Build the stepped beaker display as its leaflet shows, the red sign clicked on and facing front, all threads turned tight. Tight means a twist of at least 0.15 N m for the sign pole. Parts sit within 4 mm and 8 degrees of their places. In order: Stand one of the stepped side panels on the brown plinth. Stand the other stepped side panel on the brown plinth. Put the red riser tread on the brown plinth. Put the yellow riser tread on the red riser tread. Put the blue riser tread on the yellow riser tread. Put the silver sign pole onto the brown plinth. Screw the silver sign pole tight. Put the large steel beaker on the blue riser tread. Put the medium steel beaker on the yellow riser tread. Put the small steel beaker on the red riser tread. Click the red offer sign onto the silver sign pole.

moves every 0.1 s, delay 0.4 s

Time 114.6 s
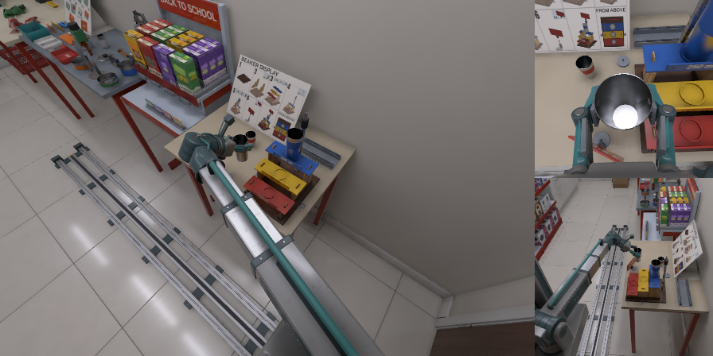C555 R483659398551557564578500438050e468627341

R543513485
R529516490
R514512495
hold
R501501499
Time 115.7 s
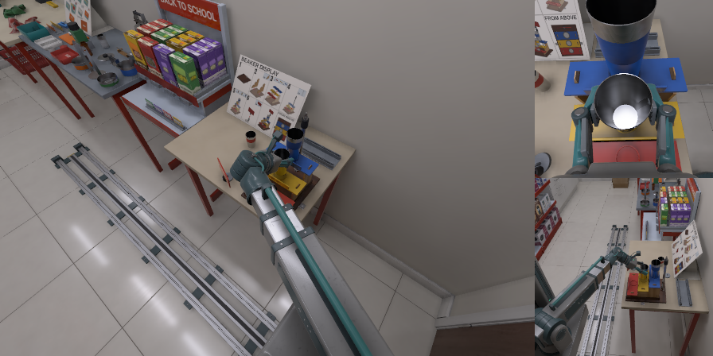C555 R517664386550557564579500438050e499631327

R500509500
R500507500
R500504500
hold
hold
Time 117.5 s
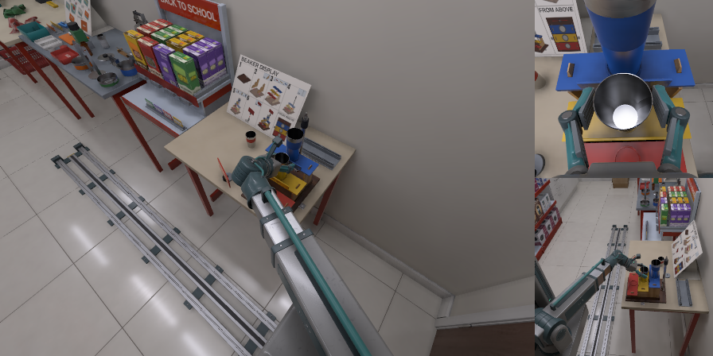C555 R517670386551557564579500438069e499636327

R489472491
R481473503500499500500
R471477519500498500500
R464489538500495500500
R463503550500494499500
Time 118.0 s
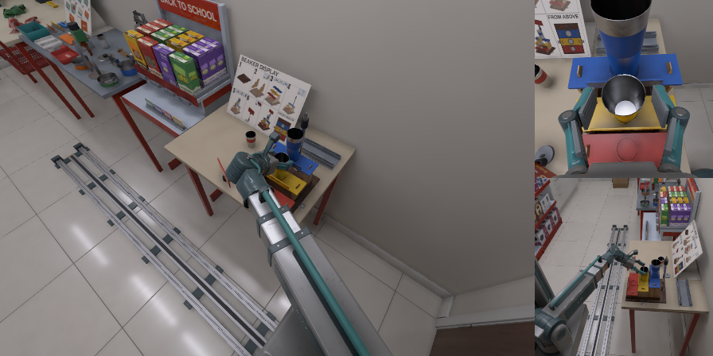C555 R514660382550557564579500438069e497628324

R466516556500493499500
R470524557500493500500
R474530556500492500500
R477534555500492500500
R479536554500492500500
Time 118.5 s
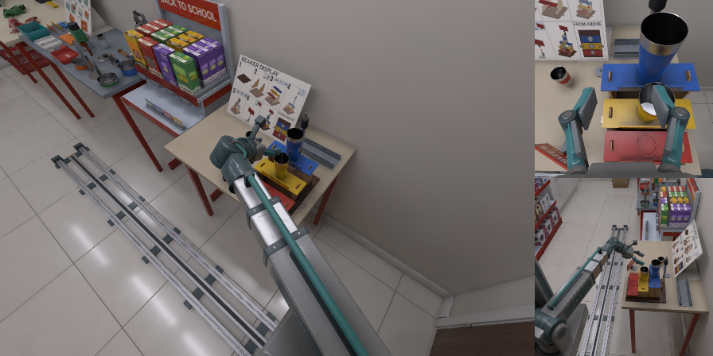C555 R502653392547558567581500442069e488622332

R480539554500492501503
R482540553500492501500
R484542552500492501500
R486542549500494500500
R488541546500496500500
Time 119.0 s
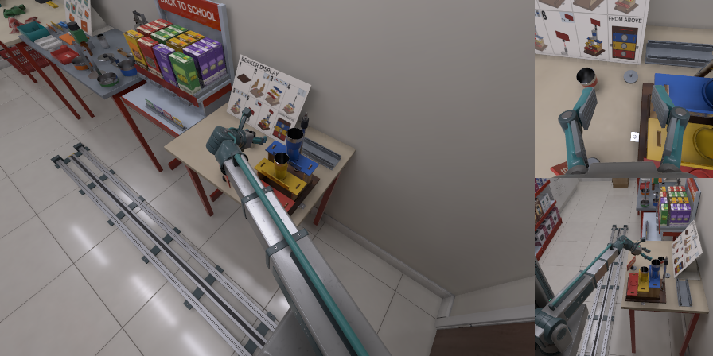C555 R490666416540557571587499451069e479633354

R490536538
R493527529
R497516516
hold
R500501501
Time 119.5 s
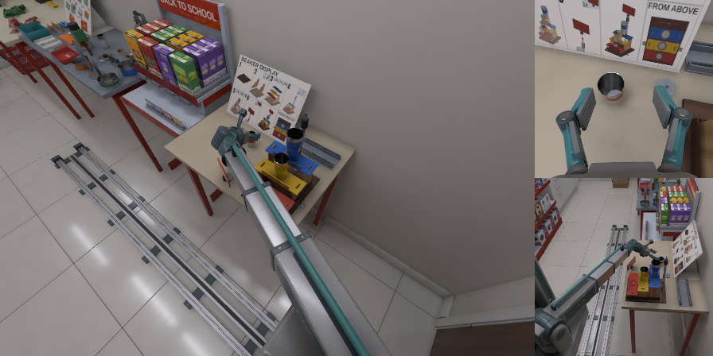C555 R483684439533558575592500460072e476648374

hold
hold
R502510504
R503519509
R505528514
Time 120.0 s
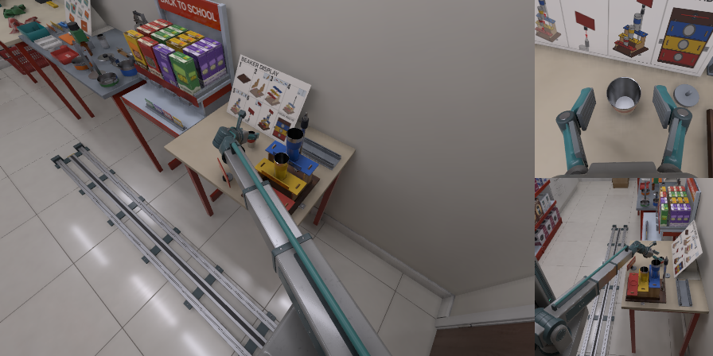C555 R482691447532558575592500460072e474655382

R505530515
R505525512501499500500
R504519508
R503511504
hold
hold
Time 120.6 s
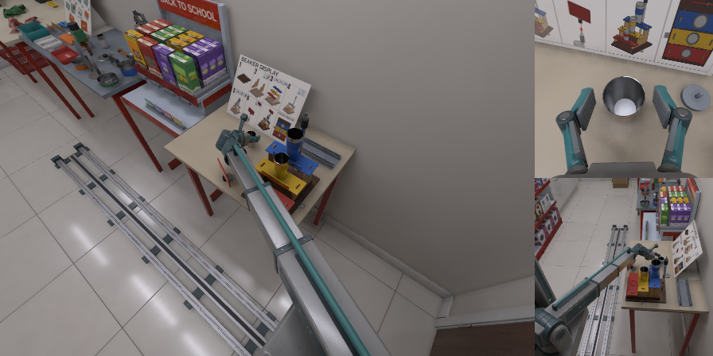C555 R483699451533558575592500460072e475662386

R500500500500500500460
R500500500500500500460
R500500500500500500460
R500500500500500500460
R500500500500500500460
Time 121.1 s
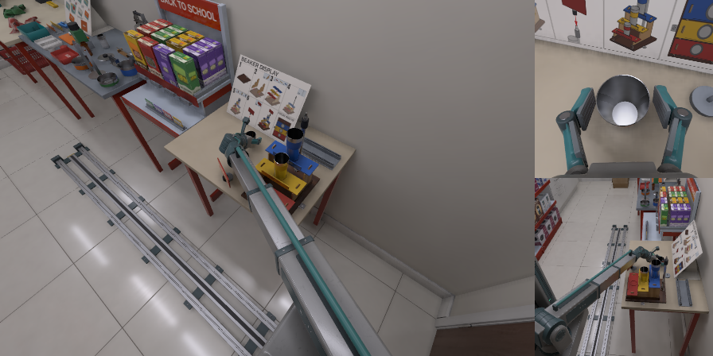C555 R484704453532557576592500461072e476667387

R500500500500500500460
R500500500500500500490
R500500500500500500490
R500500500499500500490
hold
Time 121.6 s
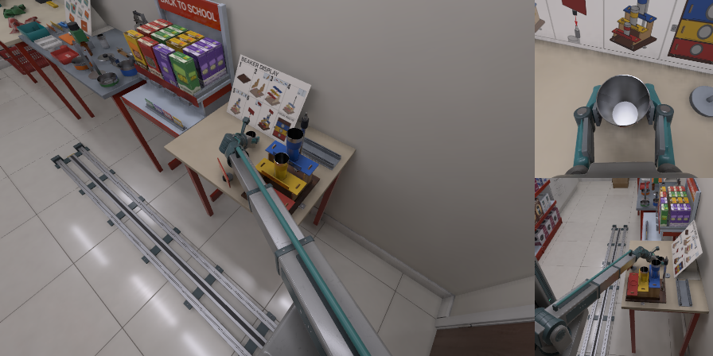C555 R484704453532557576592500461046e476667387

hold
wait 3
R500491500
R499481499
R497468491
R495461480
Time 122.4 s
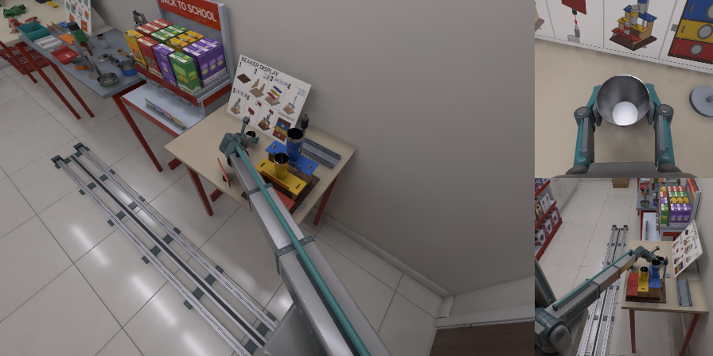C555 R484704453532557575592500461046e476666388

R492459466
R491460455501501500500
R491465448501503500500
R493469444500505500500
R495474442500507500500
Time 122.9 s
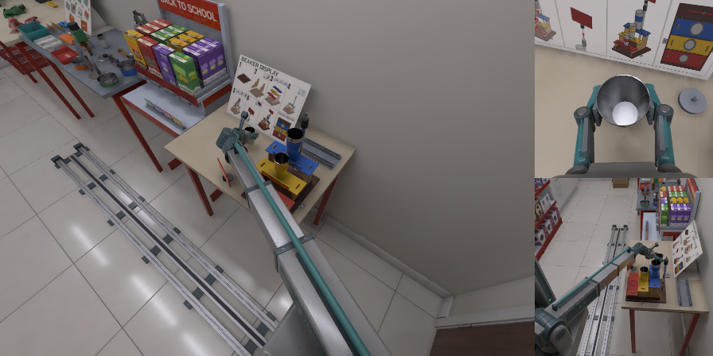C555 R483693449532558575592500461046e476658385

R497476440500508500500
R500479439500509500500
R503482438500509500500
R508485438499509500500
R512488438499508500500
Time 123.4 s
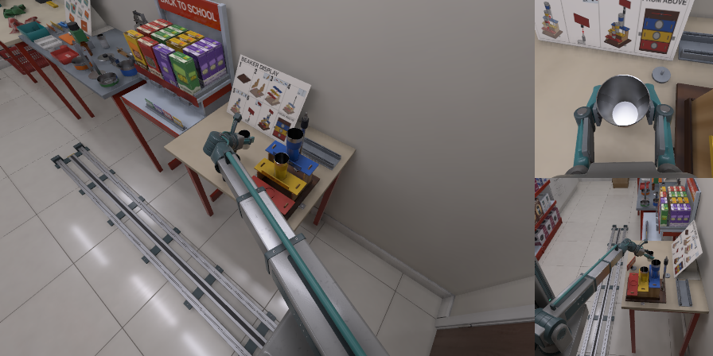C555 R480679425536557574590500456046e472645364

R518493439499508500500
R523498441500508499500
R531504445500507499500
R537509450500505500500
R542515459
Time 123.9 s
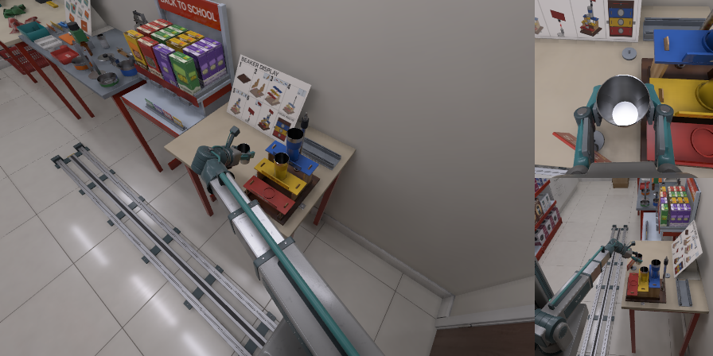C555 R482672398545558568583500445046e471638341

R543520469
R535523481
R525522490
R513514496
hold
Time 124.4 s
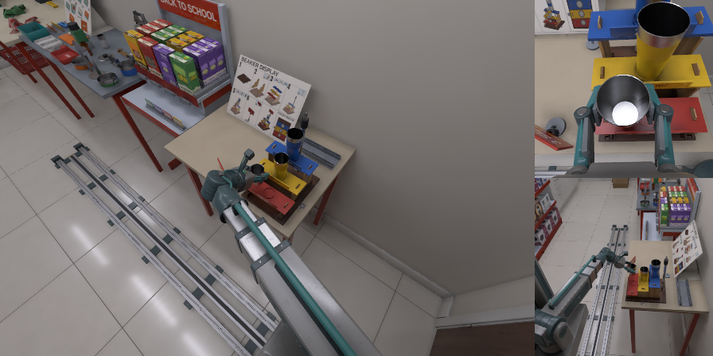C555 R497675376550557565579500439046e481639320

hold
hold
R500506500
R500511500
R500513500
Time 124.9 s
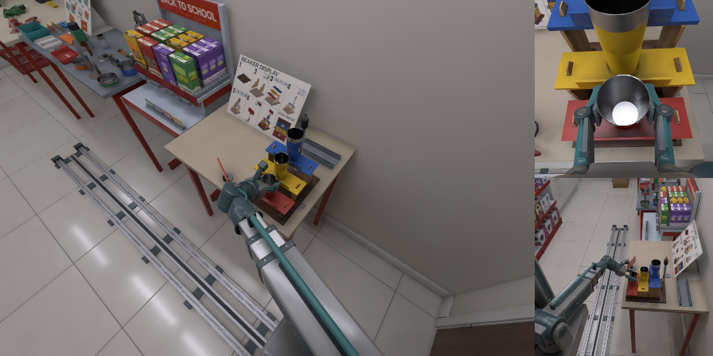C555 R506682372550557565579500438046e491645314

R500511500
R500509500
R500507500
R500505500
hold
hold
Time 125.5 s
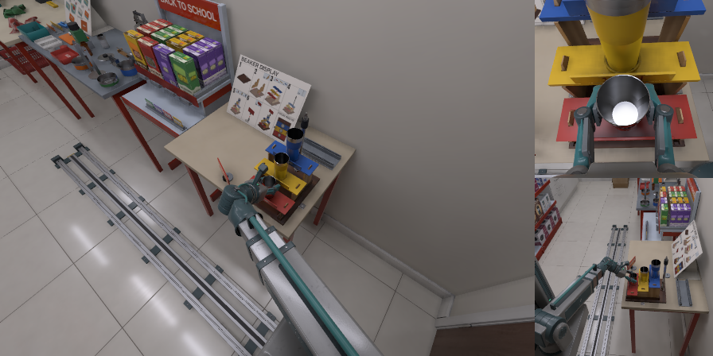C555 R506685372550557565579500438046e491648314

R500501500500500500518
hold
hold
hold
hold
hold
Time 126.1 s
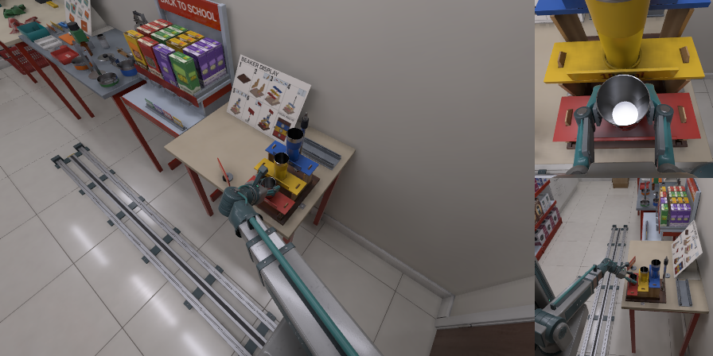C555 R506687372550557565579500438046e491650315

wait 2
R498492497
R495484493
R493477490
R491474489
R491472489
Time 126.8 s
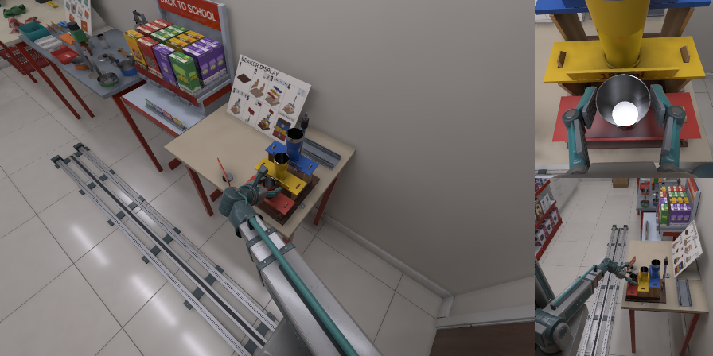C555 R506688372550557565579500438064e491650315

R491471490500501500491
R490466495
R488460504500501500470
R487455515500501500500
R488454525500502499480
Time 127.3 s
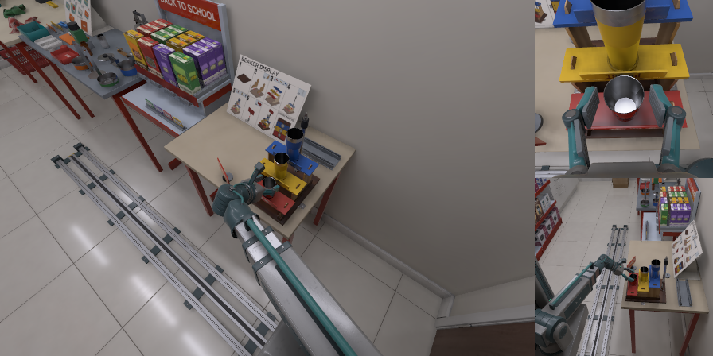C555 R503678368550557565579500438064e489642311

R491457531500502499500
R493462532500502499500
R495469528
R497477521501501500500
R499487513
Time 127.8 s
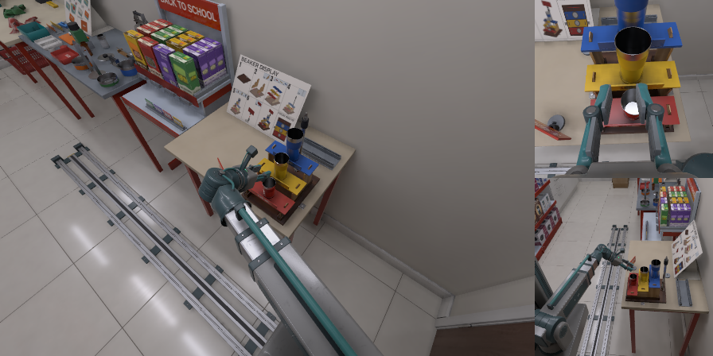C555 R498661371551558564578500437030e484628314

hold
hold
hold
hold
B500502499
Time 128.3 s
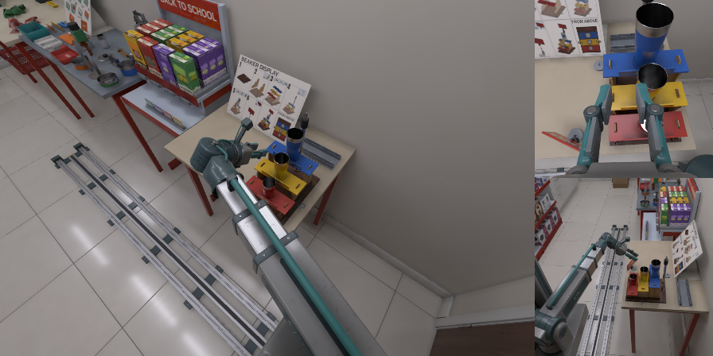C555 R496648382553558562576500435030e480617326

B500504496
B500507493
B500510491
B499513489
B499516486
B500519483
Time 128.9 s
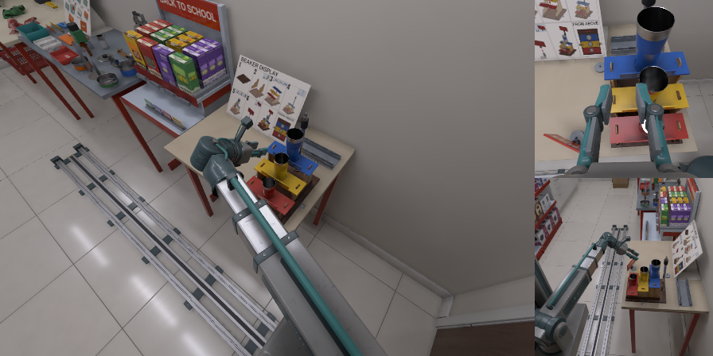C555 R496648382553557563576500435030e480617326

B499522480
B498524477
B498527475
B497531473
B495535471
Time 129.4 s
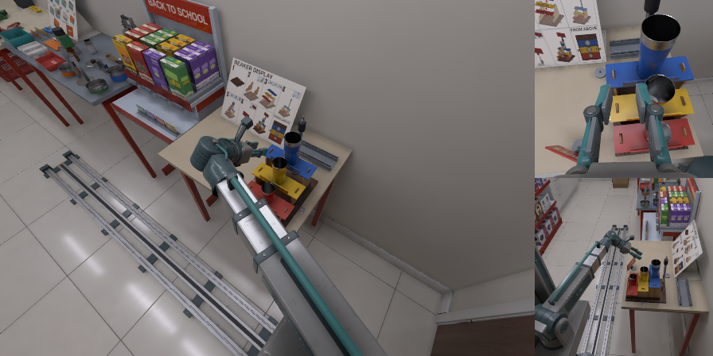C555 R496648382553557563576500435030e480617326

B494538469
B494540466
B492543464
B490546462
B488549461
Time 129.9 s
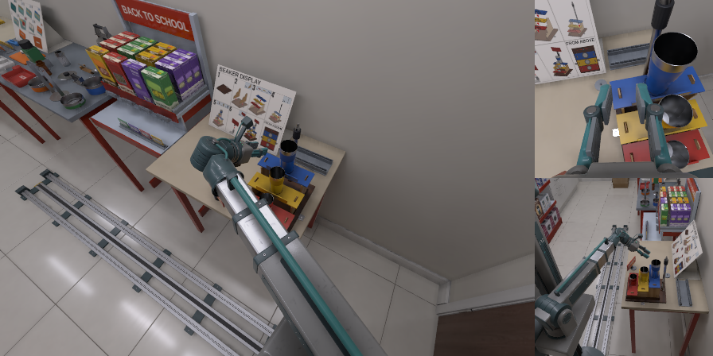C555 R496648382553557563576500436030e480617326

B485552459
B483554457
B481557455
B478559454
B475560452
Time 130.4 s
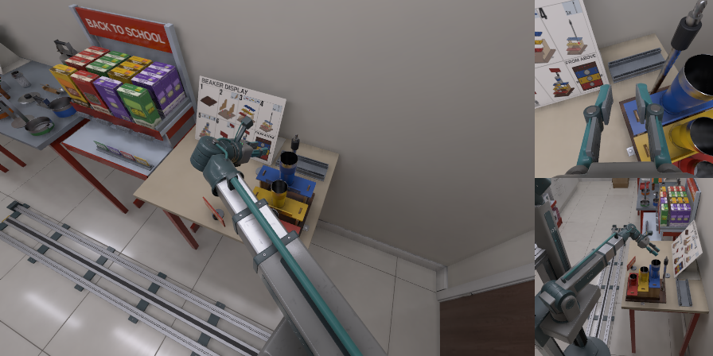C555 R496648382553557563576500436030e480617326

B472561451
B468562450
B465563450
B462564449
B459563448
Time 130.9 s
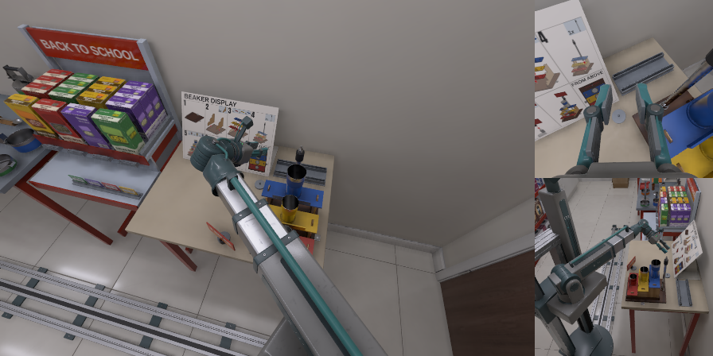C555 R496648382553557563576500436030e480617326

B456562448
B453561448
B450560447
B448559447
B446556447
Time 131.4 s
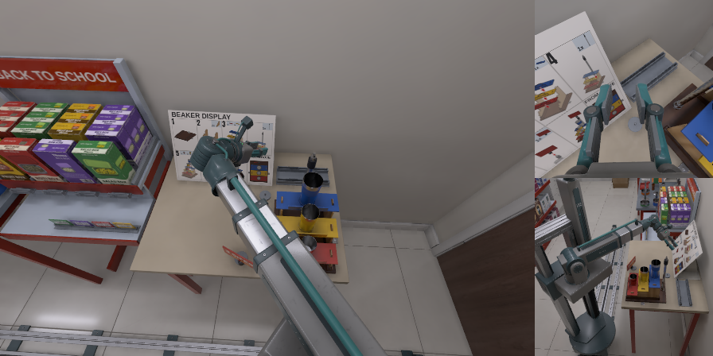C555 R496648382553557563576500436030e480617326

B443553447
B442551447
B441548448
B440544449
B440541450
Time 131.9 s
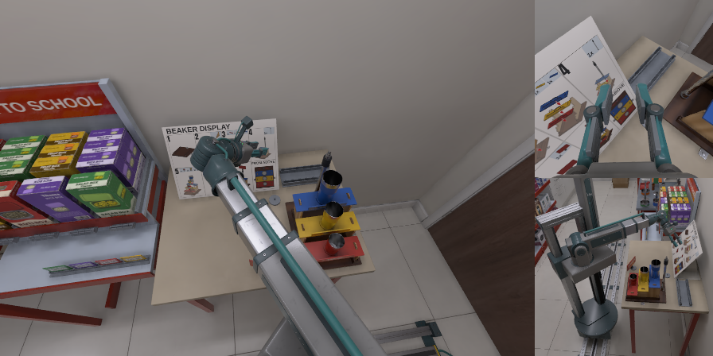C555 R496648382553557563576500436030e480617326

B440539450
B441535451
B441531452
B443528454
B444526455
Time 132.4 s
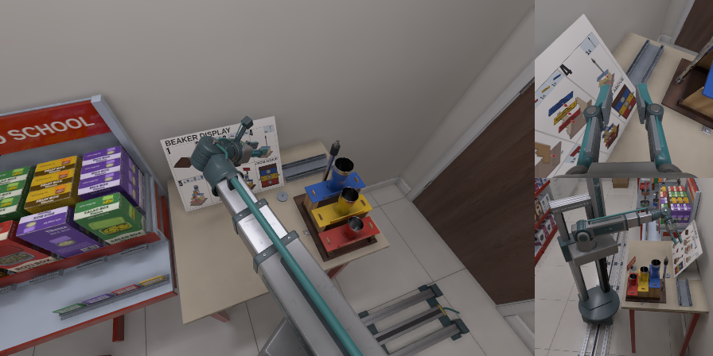C555 R496647382553557563576500435030e480617326

B446522457
B448519458
B451516460
B453514462
B456512464
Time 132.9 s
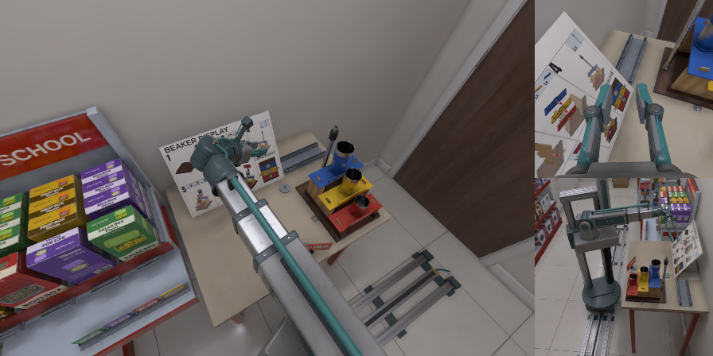C555 R496648382553557563576500436030e480617326

B458510466
B462508468
B465507470
B468505473
B471504475
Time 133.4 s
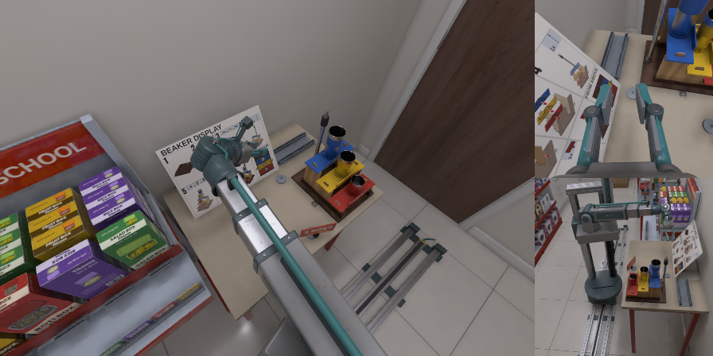C555 R496648382553557563576500435030e480617326

B474503477
B477502480
B480502483
B483501485
B486501487
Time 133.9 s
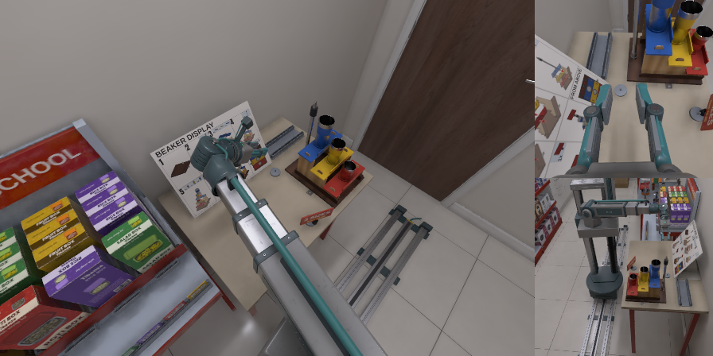C555 R496647382553557563576500435030e480617326

B490501490
B493500493
B495500496
hold
hold
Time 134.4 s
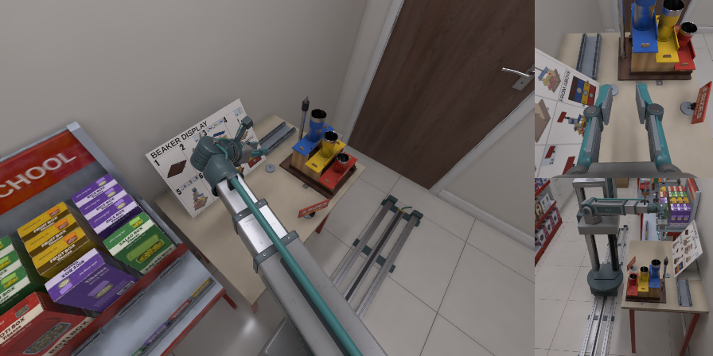C555 R496648382553557563576500435030e480617326

hold
hold
hold
R509506495
R520512489
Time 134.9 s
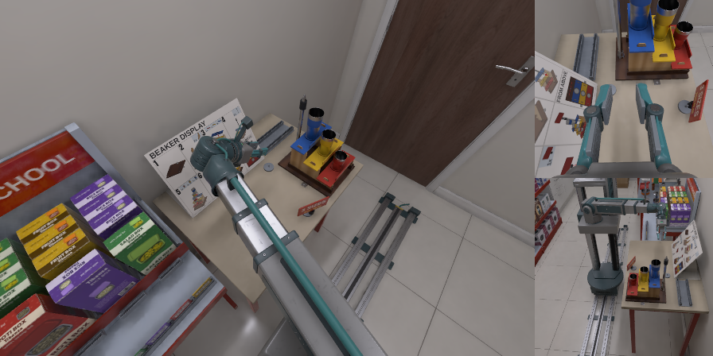C555 R496648382553557563576500435030e480617326

R533522482500501500500
R540528477500503500500
R545533475500509500500
R547536473500515500500
R546537473500519500500
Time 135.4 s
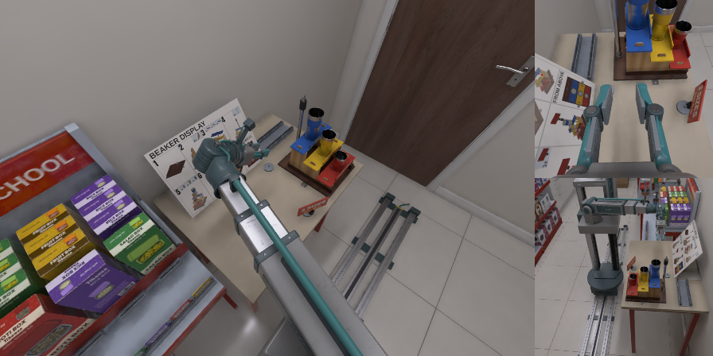C555 R499649381553557563576500435030e482619324

R545538473500521500500
R544539473499522500500
R543540473499522500500
R541539475499517500500
R538537477500511500500
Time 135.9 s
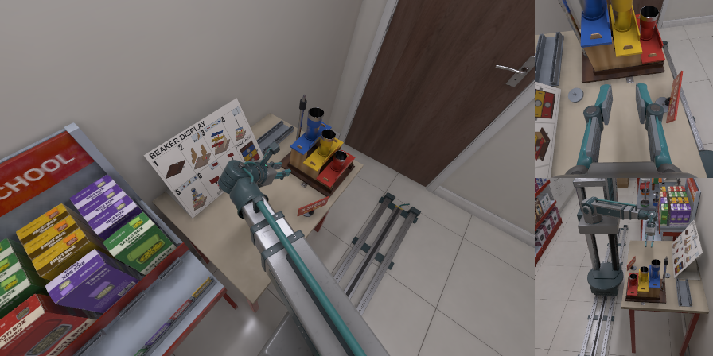C555 R518664370562557554566500425030e495631317

R531531481
R522524486
R512514492
R505507496
hold
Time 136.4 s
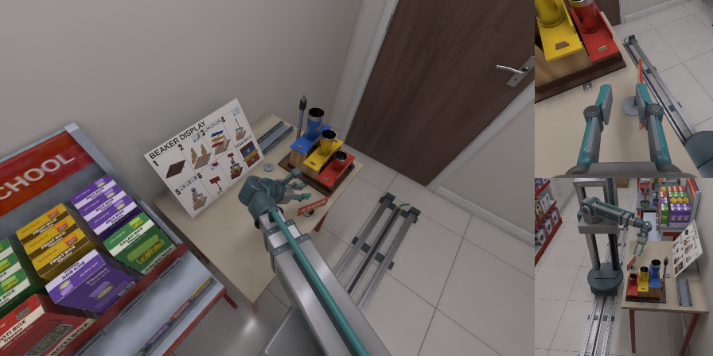C555 R536681359574557535543500410030e505645316

hold
hold
R505509503500501501500
R510519505
R514527507499501500500
